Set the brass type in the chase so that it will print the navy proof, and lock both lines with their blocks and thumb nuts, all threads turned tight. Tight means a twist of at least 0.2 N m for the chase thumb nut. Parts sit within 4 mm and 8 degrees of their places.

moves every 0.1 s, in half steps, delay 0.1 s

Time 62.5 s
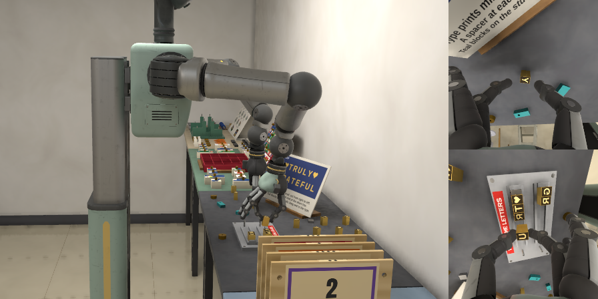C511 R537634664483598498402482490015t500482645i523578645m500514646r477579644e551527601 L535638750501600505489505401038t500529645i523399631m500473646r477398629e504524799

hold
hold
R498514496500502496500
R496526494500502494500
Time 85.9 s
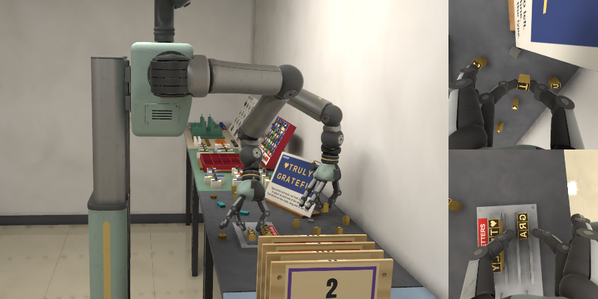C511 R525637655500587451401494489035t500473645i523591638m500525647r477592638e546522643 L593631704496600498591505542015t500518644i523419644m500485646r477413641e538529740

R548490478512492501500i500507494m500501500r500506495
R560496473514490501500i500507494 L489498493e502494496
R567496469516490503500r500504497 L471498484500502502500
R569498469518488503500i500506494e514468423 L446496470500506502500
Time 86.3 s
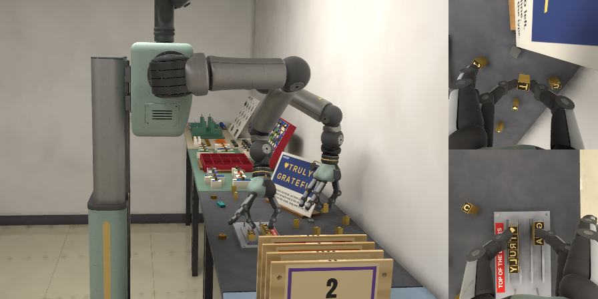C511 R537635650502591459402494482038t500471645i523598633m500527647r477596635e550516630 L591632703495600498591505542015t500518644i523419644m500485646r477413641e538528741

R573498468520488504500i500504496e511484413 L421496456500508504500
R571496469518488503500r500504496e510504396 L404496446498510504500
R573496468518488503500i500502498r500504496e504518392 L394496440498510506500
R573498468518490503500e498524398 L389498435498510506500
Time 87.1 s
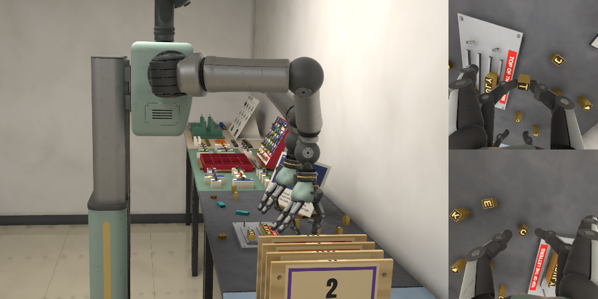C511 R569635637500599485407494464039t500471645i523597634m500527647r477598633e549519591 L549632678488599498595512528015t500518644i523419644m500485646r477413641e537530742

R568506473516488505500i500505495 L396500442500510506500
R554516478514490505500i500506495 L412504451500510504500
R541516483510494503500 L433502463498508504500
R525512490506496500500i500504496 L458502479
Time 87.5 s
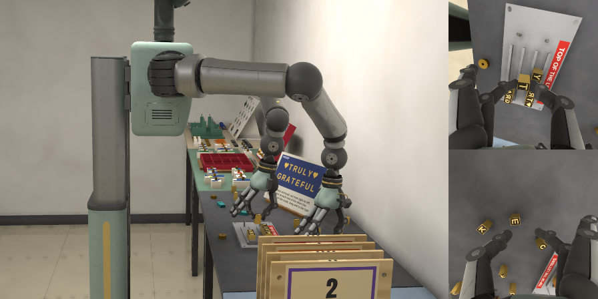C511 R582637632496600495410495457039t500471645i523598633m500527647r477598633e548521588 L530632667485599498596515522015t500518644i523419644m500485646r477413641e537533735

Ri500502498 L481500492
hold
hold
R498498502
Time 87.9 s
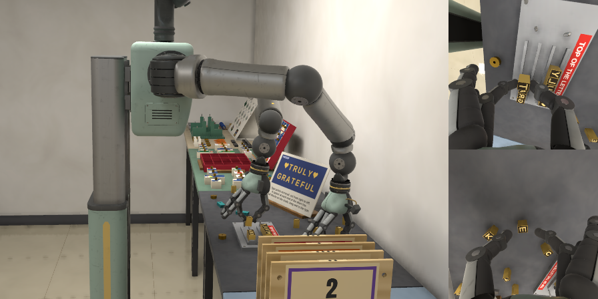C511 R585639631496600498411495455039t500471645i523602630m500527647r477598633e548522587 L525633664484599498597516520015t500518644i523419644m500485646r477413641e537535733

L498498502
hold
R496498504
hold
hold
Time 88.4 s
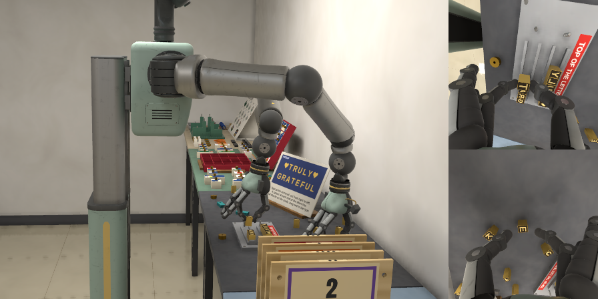C511 R585639631496600498411496455039t500471645i523602630m500527647r477598633e548522587 L525633664484599498597516520015t500518644i523419644m500485646r477413641e537535733

hold
R498508502500502502500t500504500m500497500 L501512490502504500500
R498518502500504502500t500506500m500495500 L502524478502506502500
R498524502500504500500m500495500 L500524480
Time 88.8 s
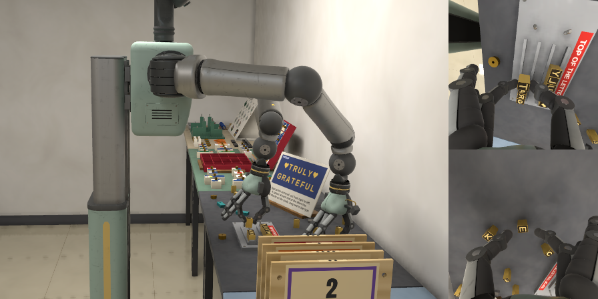C511 R585641631495600498410495456036t500473645i523602630m500526647r477598633e548523588 L525635663483599499597517518015t500518644i523419644m500485646r477413641e537536731

R498522502t500506500m500495500 L499518490
R496516502t500506500m500495500 L498512496
R498508502t500506500m500495500 L498506500
Rt500506500m500495500 L500504502
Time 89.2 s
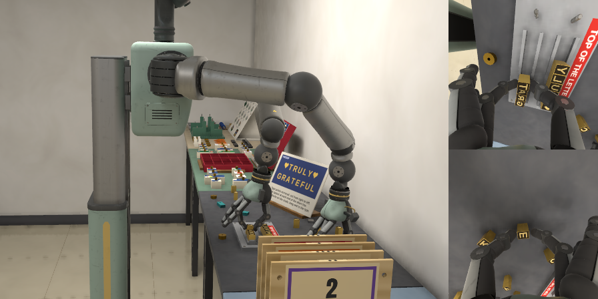C511 R585645631495600498410495457021t500480645i523602630m500519647r477598633e549527589 L525639660482598499597517518015t500518644i523419644m500485646r477413641e537539727

Rt500506500m500495500 L502506502500500498500
Rt500501500m500495500 L498506500501500490500
Rt500504498i500499500m500494497r500504497 L494506498501500484500
Rt500508496i500495504m500487494r500501499 L492506497501500486500
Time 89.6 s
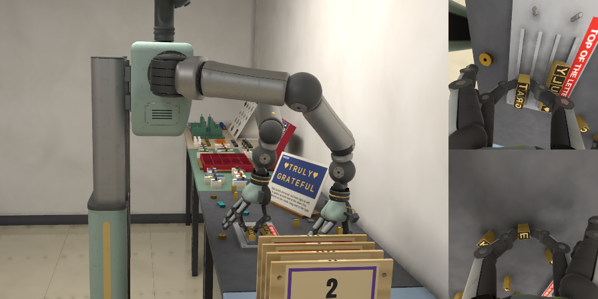C511 R585645631495600498410495457017t500482646i523602630m500517647r477599633e549527589 L526641660489599500598511518015t500517644i523419644m500485646r477413641e536539726

Rt500513494i500494505m500482492r500497502 L494504496501500490500
Rt500512495i500494505m500483493r500494505 L496502498500500494500
Ri500494505r500494505
Ri500493505r500493505
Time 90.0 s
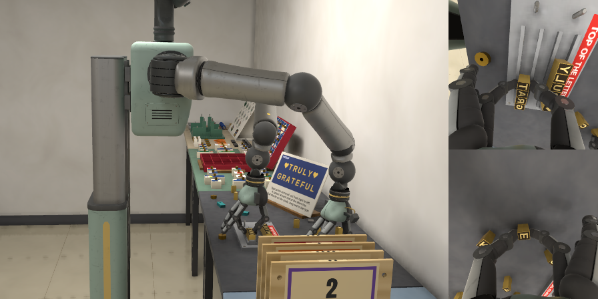C511 R585646631495600498410495457015t500484644i523595635m500516646r477595635e549527589 L525642659493600501598506518015t500517644i523419644m500485646r477413641e536539724

Ri500493504
Ri500493504r500496503
Ri500493504r500495503
Ri500493504
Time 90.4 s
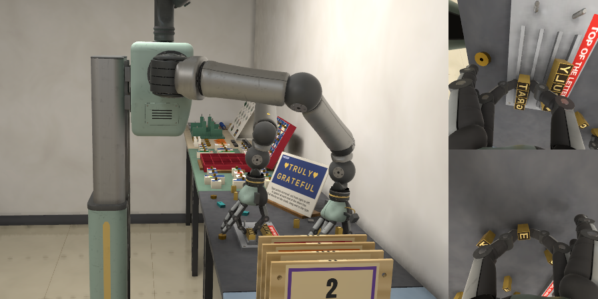C511 R585646631495600498410495457015t500484644i523587640m500516646r477590639e549527589 L525642659493600501598506518015t500517644i523419644m500485646r477413641e536539724

Ri500493504r500498501
R498496502i500493503r500498501
Rr500497501
hold
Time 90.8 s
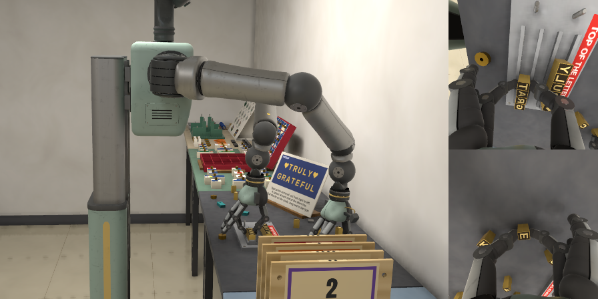C511 R585645631495600498410495457015t500484644i523579644m500516646r477585642e549527589 L525642659493600501598506518015t500517644i523419644m500485646r477413641e536539724

Rr500497502
R496488500r500496502 Lt500495498m500508497
R496472500 L498500502500498500500t500501500m500501500r500499500
R498452502r500499500 Lm500499500
R498434502r500499500 Lt500501500
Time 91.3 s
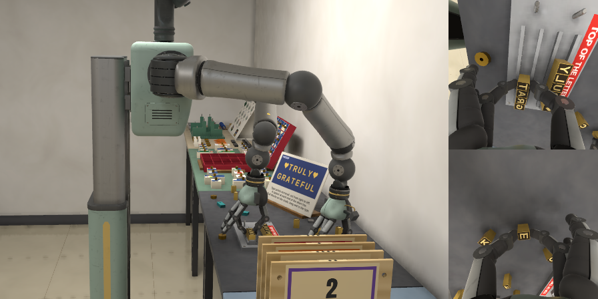C511 R585642631495600498410495457015t500484644i523577645m500516646r477579645e548523588 L525642659493600500598507518017t500518644i523419644m500484646r477413641e536540724

R498432502r500498501 L498496502500502498500t500501500m500499500
R498444502 L498492502t500501500r500501501
R498464502 L498480502t500505500i500499499m500495500r500501501
R498484502 L498464502t500509500i500489493m500491500r500493495
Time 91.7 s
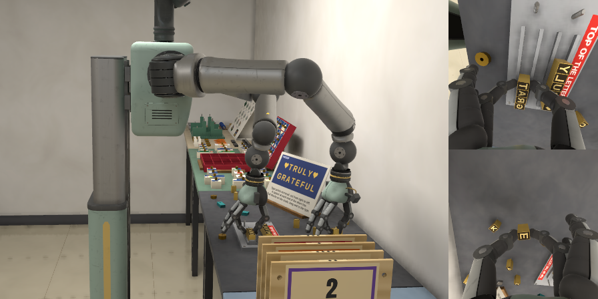C511 R585630631496600498410495457015t500484644i523577645m500516646r477578645e547517585 L525641659494600501598506518019t500520645i523419644m500483646r477412641e536539724

L505458508500504500500i500486492m500491500r500489492
L519462519500514500500i500485490r500491494
R488498503 L538472531498524500500i500488491
R471498506498504502500e500494500 L557486545498534500500i500495496r500495495e505466535
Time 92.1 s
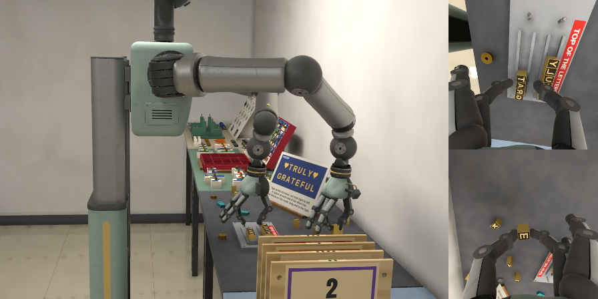C511 R585628631495600498410495457015t500484644i523577645m500516646r477578646e547516584 L528632662494600501599506510037t500528645i523404635m500474647r477404635e538532729

R449498508498508502500 L570498550500542500500i500493493r500494494e504464528
R429496513498510502500 L580500548500548500500i500496497r500494495e502472520
R414496519498510504500 L585498539500550500500i500496496e499474512
R406498527500512506500 L588498533498550500500
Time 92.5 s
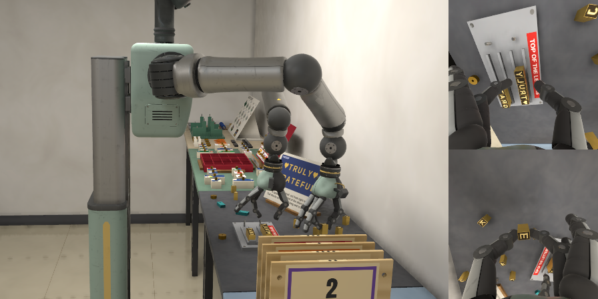C511 R575628633494600497408493462015t500484644i523577645m500516646r477578646e546515582 L542632671494600502598506483038t500528645i523401632m500473647r477399630e538527733

R405500531500514506500 L590500525498550498500
R409500537498514504500 L593502515500550498500
R412498545498512504500 L594506507500548498500
R414498551500512506500 L588516499498546500500
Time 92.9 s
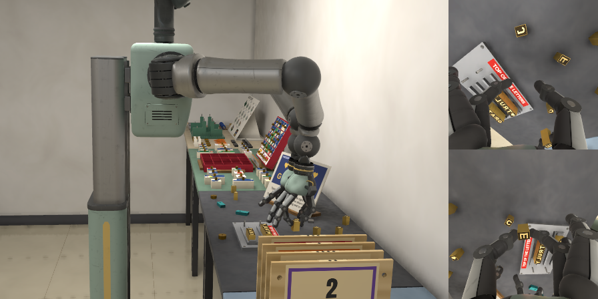C511 R555628639490599497405490471015t500484644i523577645m500516646r477578646e546517581 L563632676495600504585506447038t500529645i523398629m500473647r477397629e539522730

R417498556500514506500e513514541 L575522496498538500500
R419500562500514506500e514514555 L557524494498528498500
R427504565498512506500 L532518496500518498500e491534465
R431514567500512506500 L512508499500508498500e495524482
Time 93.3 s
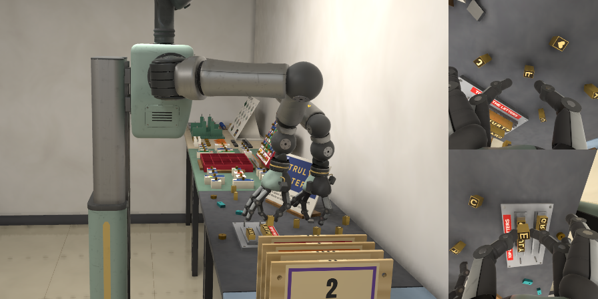C511 R535628653486599497403485482015t500484644i523577645m500516646r477578646e550522594 L581636675496600504565506424038t500529645i523397629m500473647r477397629e538528717

R443520558500510504500
R458522545500508502500
R476516528500504502500 L496498502
hold
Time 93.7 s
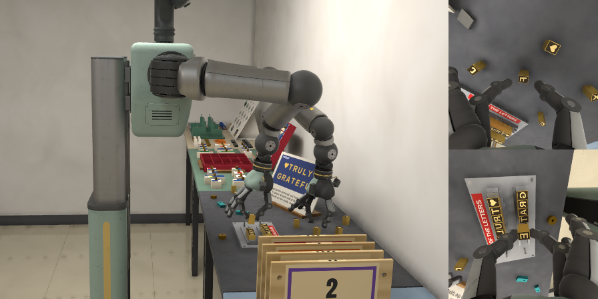C511 R524633664483599497402483489015t500484644i523577645m500516646r477578646e551528604 L582637675497600504564505423038t500529645i523397629m500473647r477397629e537528717

R498500502
hold
hold
hold
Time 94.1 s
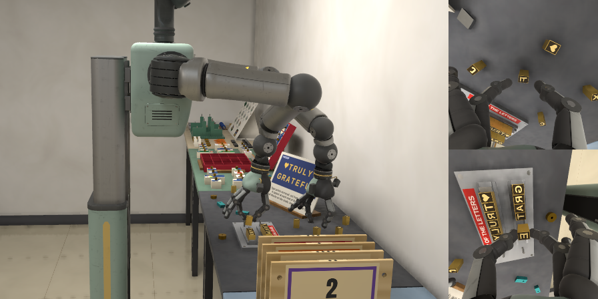C511 R523634665482598498402482489015t500484644i523577645m500516646r477578646e551528604 L582637675497600504564505423038t500529645i523397629m500473647r477397629e537528717

hold
L498498504
hold
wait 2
R498512498 L496508500t500497500m500503500
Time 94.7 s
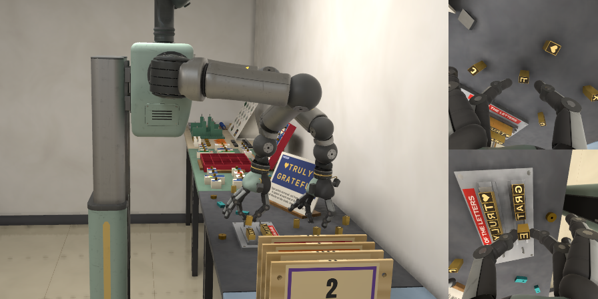C511 R523634665482598498402482489015t500484644i523577645m500516646r477578646e551528604 L582637675497600504564505423038t500529645i523397629m500473647r477397629e537528717

R498526496500502500500 L494518500500502500500t500496500m500505500
R498528496 L494524500t500496500e495530492
R500522498 L498522500t500496500m500505500e492530493
R500512502 L496516502t500496500m500505500e497526492
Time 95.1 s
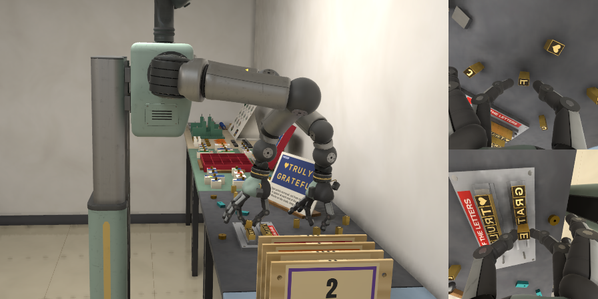C511 R523638664482598498402482490015t500484644i523577645m500516646r477578646e551531603 L581641675497600504563506423031t500526645i523397629m500477647r477397629e537531716

R498506502 L498508502t500496500m500505500e497514492
R500504502 L498502502t500496500m500505500
R500504502500500498500 Lt500496500m500505500
R498506500501500492500 Lt500496500m500505500
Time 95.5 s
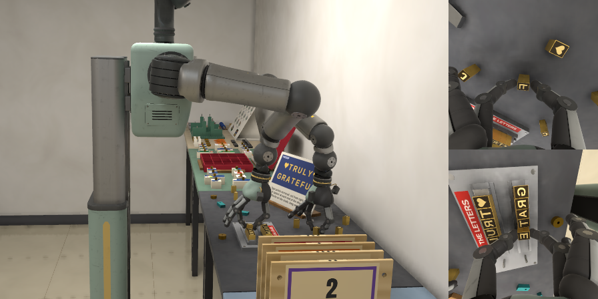C511 R524640664482598498402482490015t500484644i523577645m500516646r477578646e551533604 L582644675497600504563506423021t500521644i523397629m500482647r477397629e537534716

R494506498501500484500 Lt500496500m500505500
R494506496501500484500 Lt500498499i500500501m500504498r500501501
R494504496501500488500 Lt500494498i500503503m500510496r500504503
Lt500490496i500506505m500517492r500506505
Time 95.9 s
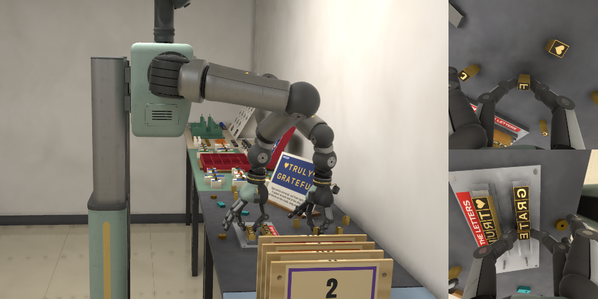C511 R524642663491600499401491490015t500484644i523577645m500516646r477578646e551534605 L582643675497600504563506423017t500519645i523397629m500485647r477397629e537534716

R498498498 Lt500489496i500506505r500506505
Lt500488496i500506505m500517493r500506505
Li500506505r500506505
Li500507505r500507505
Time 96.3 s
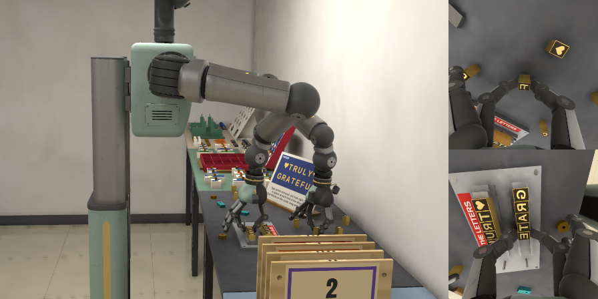C511 R523642663493600499401493490015t500484644i523577645m500516646r477578646e551534605 L582644675497600504563506423015t500518644i523404635m500486646r477405635e537534716

Lt500489496i500507505r500507505
R498500498t500506498m500491497 L496492500i500507504r500504503
R498500498500498500500t500499500m500499500 L496480500i500506504r500504502
Rm500501500 L491466511500506500500i500505503r500501500
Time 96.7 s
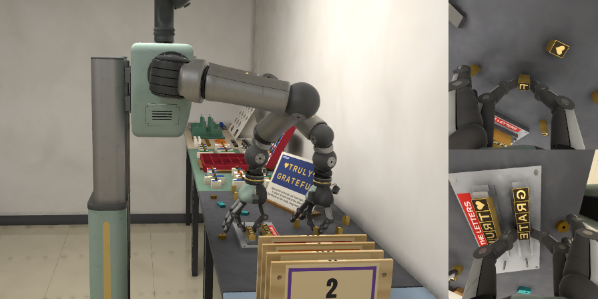C511 R523643663493600499401493490015t500484645i523577645m500516646r477578646e551534604 L581643675497600504563506423015t500518644i523411640m500486646r477411640e537534716

R498500498498500500500t500499500 L480452531500516500500i500505502
R498498500t500499500m500501500 L464452551500530500500i500502501r500504502
R498492504t500498500i500502499r500502499 L448460572502546502500i500503501r500506503
R498484504t500494500i500503499m500505500r500503499 L436474577502556502500i500504502r500506503
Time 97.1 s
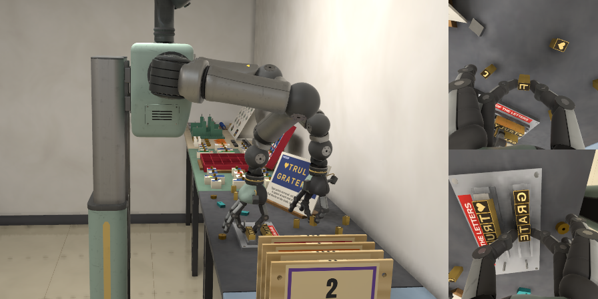C511 R523643662493600498401493489019t500482645i523577645m500519647r477578646e551534605 L577635681498600505553506415015t500518644i523417643m500486646r477413641e538525727

R498472502t500491500i500512494m500509500r500514492 L430488573504562502500i500503502r500505502
R508468499t500491500i500514492r500517490 L427496563504566502500i500503501r500504502
R525470494i500514492m500505500r500517489 L428498549504566502500
R549480490t500496500i500512492r500511492 L431498533504566500500
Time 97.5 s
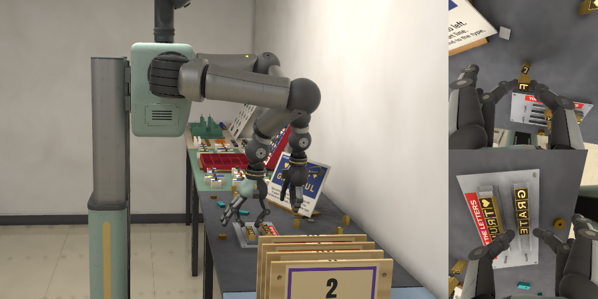C511 R525637663493600498401493489035t500474645i523589639m500526647r477592638e551529603 L561632698500600509503509400015t500518644i523421645m500486646r477421644e537514745

R575492490i500510493r500506494 L434498517504564500500e494494526
R593496493500508500500i500507494r500504496e498482480 L436498503504564500500e497506516
R601498496500520500500r500504496e497486488 L435498489504564500500e499516508
R606498502500534498500r500502498e500494498 L438496473504566498500e505514486
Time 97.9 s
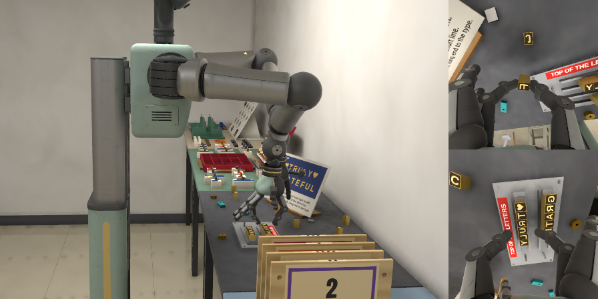C511 R540635661493600498401493492038t500471645i523601631m500527647r477598633e551526599 L549632701505599511461512409015t500518644i523422645m500486646r477422645e536513749

R604498508500550498500i500504497e502506504 L439498459502566498500e509506463
R603496514500564498500i500504496e501510516 L440498443502566498500
R603498518500572498500i500503497r500505495e502514528 L441498427502566496500
R600500526500574496500 L444500417502562496500
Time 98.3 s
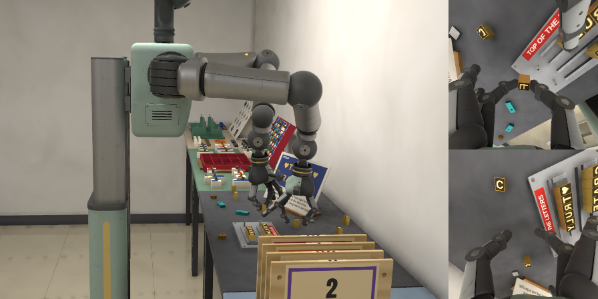C511 R563635663493600501404493528039t500471645i523602630m500527647r477597634e551527600 L536632693511599509422515440015t500518644i523422645m500486646r477422645e537514741

R600498534500574496500 L447502412500560498500
R593502537500572498500 L458502421500550498500
R587510541500568498500 L471502436500536498500
R571514538500556498500 L481500458498522498500
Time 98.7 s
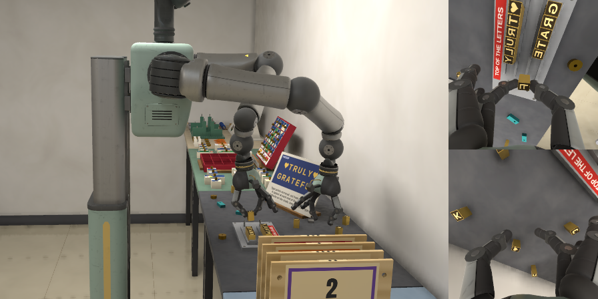C511 R588636671496600504438494579039t500471645i523602629m500527647r477598634e551533617 L525632673517598504403518483015t500518644i523422645m500486646r477422645e538516718

R554516532498542498500 L491500483
R530512522498526498500
R511504511
hold
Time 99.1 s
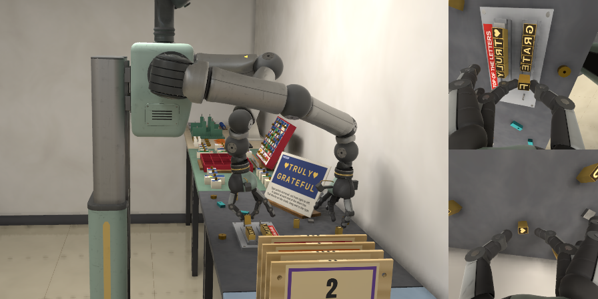C511 R598639677497600504461495592039t500471645i523602629m500527647r477598634e549537629 L523633669518598502402518489015t500518644i523422645m500486646r477422645e538516716

hold
R496498498500500498500
hold
hold
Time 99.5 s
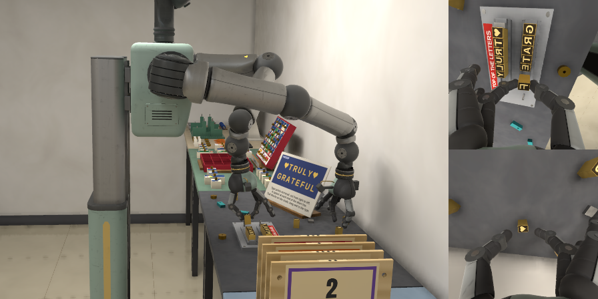C511 R599639677498600505462495592039t500471645i523602629m500527647r477598634e549537629 L523633669518598502402518489015t500518644i523422645m500486646r477422645e538516717

hold
L498498500
hold
hold
R498508500500504500500t500503500m500496500 L500512498
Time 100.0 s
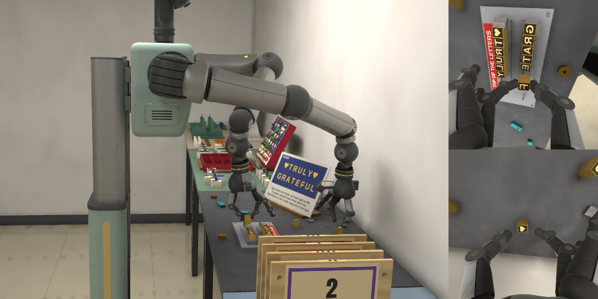C511 R599639677498600505462495592039t500471645i523602629m500527647r477598634e549537629 L523633669518598502402518489015t500518644i523422645m500486646r477422645e538516717

R498518500500506500500t500505500m500495500 L502524496502502498500
R496522500m500495500 L500526498
R496522498t500505500m500495500 L498520498
R496518498t500505500m500495500 L498512500
